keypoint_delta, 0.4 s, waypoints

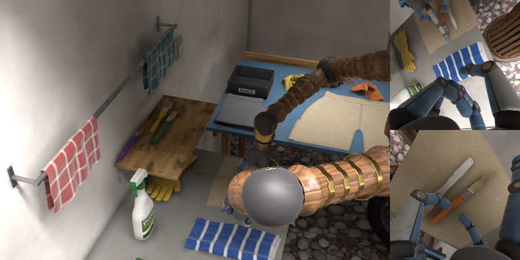R 229 1266 1385, -2 100 0, -94 -2 33, 33, tips 0 -26 163, 146 0 157, 0 26 163, -146 0 158. L 143 1107 1075, 1 88 47, 100 0 -2, 38, tips 0 30 175, -27 0 110, 0 -27 179, 12 0 140. Base. Camera 2206, -1 59 81, 100 1 0

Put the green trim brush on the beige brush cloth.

R500475500504500499496500501t500500500i500500500m500500500r500500500 L500500500504500499495500500t500500500i501500504m500500500r506500489 B500500500
